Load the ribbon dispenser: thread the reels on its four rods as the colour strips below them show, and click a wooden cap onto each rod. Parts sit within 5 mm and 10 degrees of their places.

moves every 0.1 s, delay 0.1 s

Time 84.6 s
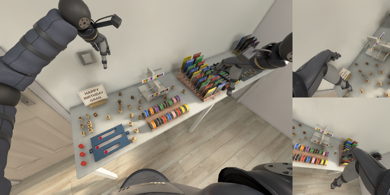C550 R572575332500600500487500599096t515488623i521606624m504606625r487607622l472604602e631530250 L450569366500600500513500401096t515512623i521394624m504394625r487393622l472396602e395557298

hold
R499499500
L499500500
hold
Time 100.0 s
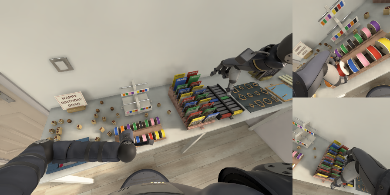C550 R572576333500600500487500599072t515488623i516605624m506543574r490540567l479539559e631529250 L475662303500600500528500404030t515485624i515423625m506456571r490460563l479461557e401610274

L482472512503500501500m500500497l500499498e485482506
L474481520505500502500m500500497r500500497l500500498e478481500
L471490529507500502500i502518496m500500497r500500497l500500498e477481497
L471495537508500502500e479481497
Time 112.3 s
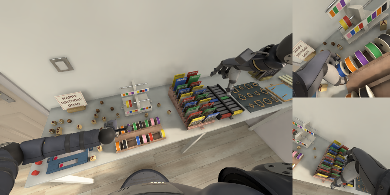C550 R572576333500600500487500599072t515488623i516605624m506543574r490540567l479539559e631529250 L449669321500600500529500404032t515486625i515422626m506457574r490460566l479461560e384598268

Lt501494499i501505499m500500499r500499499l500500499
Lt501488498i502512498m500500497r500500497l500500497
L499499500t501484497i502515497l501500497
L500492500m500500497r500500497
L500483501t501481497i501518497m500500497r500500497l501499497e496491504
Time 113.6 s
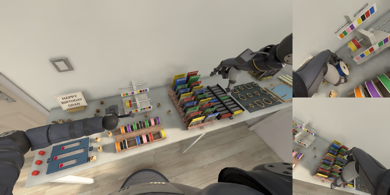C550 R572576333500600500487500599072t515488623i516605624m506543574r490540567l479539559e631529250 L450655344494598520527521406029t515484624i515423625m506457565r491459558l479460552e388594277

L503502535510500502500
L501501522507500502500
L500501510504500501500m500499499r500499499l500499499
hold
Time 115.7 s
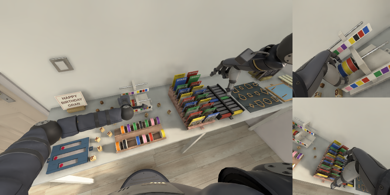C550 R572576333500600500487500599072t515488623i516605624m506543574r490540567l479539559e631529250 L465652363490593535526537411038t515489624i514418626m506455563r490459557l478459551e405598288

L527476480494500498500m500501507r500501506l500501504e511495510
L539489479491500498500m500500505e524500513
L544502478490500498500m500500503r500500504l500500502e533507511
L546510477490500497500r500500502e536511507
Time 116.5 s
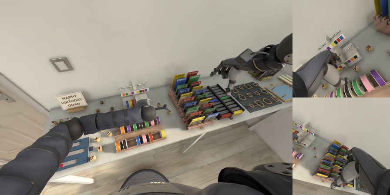C550 R572576333500600500487500599072t515488623i516605624m506543574r490540567l479539559e631529250 L498651343497600509528510405040t515491624i514416626m506457574r490460566l478461559e430603293

L525522488493500498500l501500501
L515515493496501498500
L506507496
L500502499
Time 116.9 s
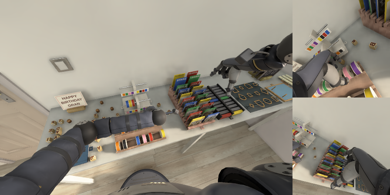C550 R571576332500600500487500599072t515488623i516605624m506543574r490540567l479539559e631529250 L507659338500600500528501404040t515491624i514416626m506457574r490460566l479461560e436606292

L499500500500500500500
hold
L500500500
L499504499
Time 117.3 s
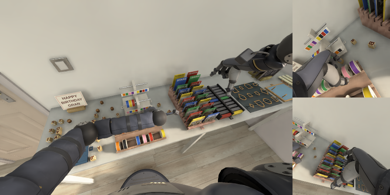C550 R572576333500600500487500599072t515488623i516605624m506543574r490540567l479539559e631529250 L508659338500600500528500404040t515491624i514416626m506457575r490460566l479461560e436607292

L498509499
L498515499
L498518499
L499516499
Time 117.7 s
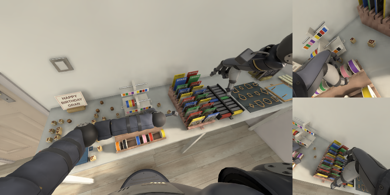C550 R572576333500600500487500599072t515488623i516605624m506543574r490540567l479539559e631529250 L507663338500600500528500404040t515491624i514416626m506457575r490460566l479461560e436608290

L500512500t500496500i500503500
L500507500t500488500i500511500
hold
Lt500498500i501503500
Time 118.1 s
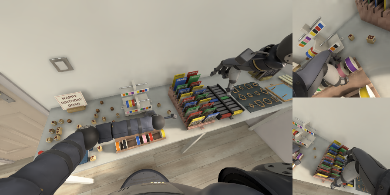C550 R571576333500600500487500599072t515488623i516605624m506543574r490540567l479539559e631529250 L507669337500600500528500404034t515487624i514419626m506457574r490460566l479461560e437610289

Lt501494499i502506499m500500498r500499498l500500498
Lt501487498i502513498m500500497r500500497
Lt501484497i501515497m500500497l500500497
L500493500t501481497i501518497m500500497r500500497e498495504
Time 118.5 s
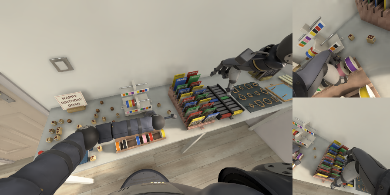C550 R572576333500600500487500599072t515488623i516605624m506543574r490540567l479539559e631529250 L507669337500600500528500404030t515485624i516422625m506457573r490460564l479460558e437610289

L500485500m500500497r500500497l501500498
L499472498m500500497l501499498
L497463494m500500497r500500497l501499498
L492467486502500501500
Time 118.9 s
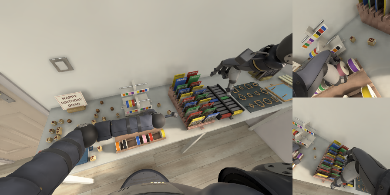C550 R572576333500600500487500599072t515488623i516605624m506543574r490540567l479539559e631529250 L506660337500600500528500404029t515484624i515423625m506457569r491460561l479460555e434607291

L486478478503500501500m500500497r500500497l500500498e483497500
L473488481505500502500e472497497
L461493490506500502500m500500497r499499498l500500498e462497494
L453497501506500502500e457495492
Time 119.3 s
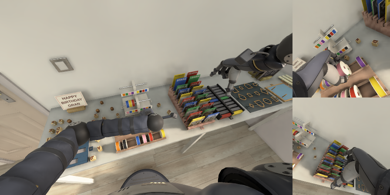C550 R571576333500600500487500599072t515488623i516605624m506543574r490540567l479539559e631529250 L500651330498600506528506404029t515484624i515423625m506457566r491460558l479460553e427606291

L451500510507500502500e456491491
L452501515506500502500m500499499r500499499l500499499e458489489
L454502517506500502500e461488488
L455502520506500502500e464487488
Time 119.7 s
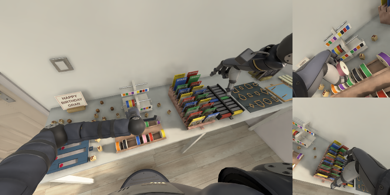C550 R572576333500600500487500599072t515488623i516605624m506543574r490540567l479539559e631529250 L479650333496599515528516405030t515484624i515423625m506456564r490459557l479459552e408602286

L455502522506500502500m500499499r500499499e468487487
L458504527507500502500e474488488
L463506531507500502500e482490492
L473507535507500502500e493495498
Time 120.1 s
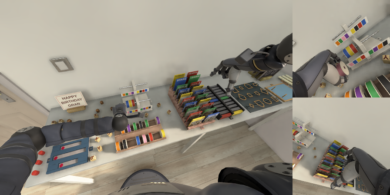C550 R572576333500600500487500599072t515488623i516605624m506543574r490540567l479539559e631529250 L459652344493597525527526407030t515484624i515423625m506455563r490458556l478458551e394597281

L485508537507500502500e503499504
L496507529505500501500
L502504518503500501500
L503502508
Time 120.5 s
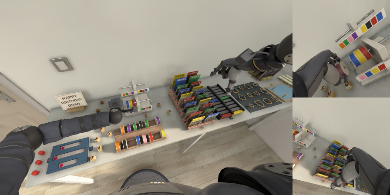C550 R572576332500600500487500599072t515488623i516605624m506543574r490540567l479539559e631529250 L451655359490594534526535410030t515484624i515423625m506455563r490458556l478458551e394596282

L501500502501500500500
hold
L500500499
hold
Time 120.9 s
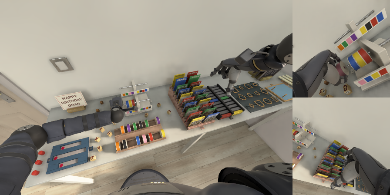C550 R572576333500600500487500599072t515488623i516605624m506543574r490540567l479539559e631529250 L451655361490593535526537411030t515484624i515423625m506455563r490458556l478458551e395596283

hold
L505500500
L510501501
L514501503
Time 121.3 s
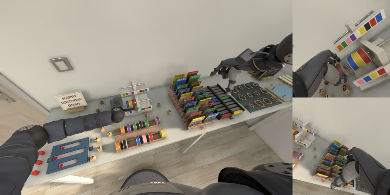C550 R572576333500600500487500599072t515488623i516605624m506543574r490540567l479539559e631529250 L453655361490593535526536411030t515484624i515423625m506455563r490458556l478458551e396597283

L516500504
L518500505e515501510
L516500505t501487498i502514498r500499500
L510499502t500496500i500505500
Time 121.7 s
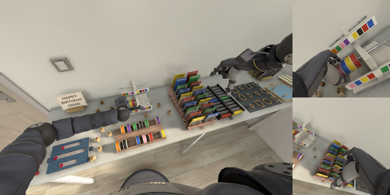C550 R572576333500600500487500599072t515488623i516605624m506543574r490540567l479539559e631529250 L460656363490593535526536411030t515484624i515422625m506455563r490458556l478458551e402598286

Lt500501500i500499500r500501500
L500500500t500502500i500498500r500501500
Lt500503500i500497500
Lt500504500i500496500
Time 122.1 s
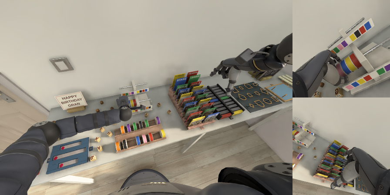C550 R572576333500600500487500599072t515488623i516605624m506543574r490540567l479539559e631529250 L462656364490593535526536411034t515486624i515420626m506455563r490458556l478458551e404598287

Lt500504500m500501505r500500503l500501501
Lm500502507r500501503l501502506
L500499499t500501500m500501508r500501507
L500493497m500500506l500501503
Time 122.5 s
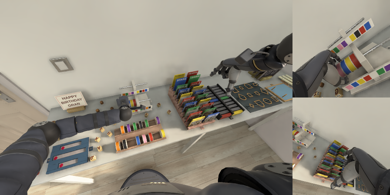C550 R572576333500600500487500599072t515488623i516605624m506543574r490540567l479539559e631529250 L462655364490593535526537411038t515490624i514417626m506457568r491459559l479460555e404598287

L501486494t500501500i500499500m500500505l500500502
L503479488499500500500r500500502l500500502
L504476481497500499500r500500502
L506487472493500498500l500500502e492495498
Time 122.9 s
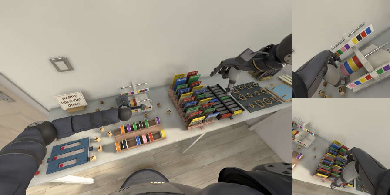C550 R572576333500600500487500599072t515488623i516605624m506543574r490540567l479539559e631529250 L463648359490594534526535410039t515491624i514416626m506457574r491460564l479461558e402597287

L507502464490500497500r499500502e494500496
L507513459487499497500e496507492
L507519457485499496500r500500501e497510490
L507521458486500496500e497510490
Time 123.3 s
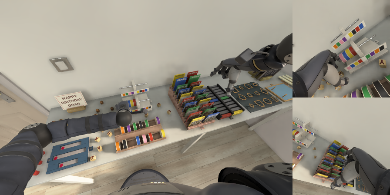C550 R572576333500600500487500599072t515488623i516605624m506543574r490540567l479539559e631529250 L466650342495598518528519406040t515491624i514416626m506457574r490460566l478461560e399597285

L506521463487500496500e498509490
L505516473490500497500
L503510484494500499500
L501505493497500500500
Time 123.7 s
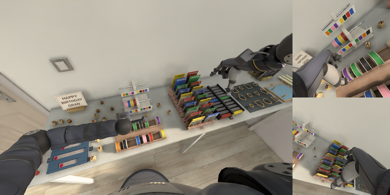C550 R572576333500600500487500599072t515488623i516605624m506543574r490540567l479539559e631529250 L469658328500600502529502404040t515491624i514416626m506457574r490460566l478461560e398601281

L501502498
hold
hold
L499504500
L499510499
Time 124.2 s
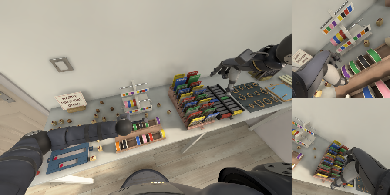C550 R572576333500600500487500599072t515488623i516605624m506543574r490540567l479539559e631529250 L469659326500600500529500404040t515491624i514416626m506457574r490460566l478461560e398602280

L499516499
L500518500
L500516500
L499512500t500496500i500503500
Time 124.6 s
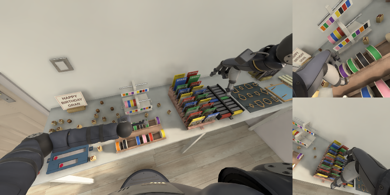C550 R572576333500600500487500599072t515488623i516605624m506543574r490540567l479539559e631529250 L469666326500600500529500404040t515491624i514416626m506457574r490460566l478461560e399604278

L499507500t500488500i500511500
hold
Lt500498500i501503500
L500501500t501494499i502506499m500500498r500500498l501500498
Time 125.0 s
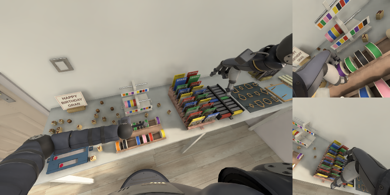C550 R572576333500600500487500599072t515488623i516605624m506543574r490540567l479539559e631529250 L469669326500600500529500404031t515485625i514422626m506457574r490460566l478461560e400606278

Lt501487498i502513498m500500497r500500497
L500499500t501484497i501515497m500500497l501500497
L500494500t501481497i501517497m500500497r500500497e497495504
L500486500i501518497m500500497r500500497l500500498
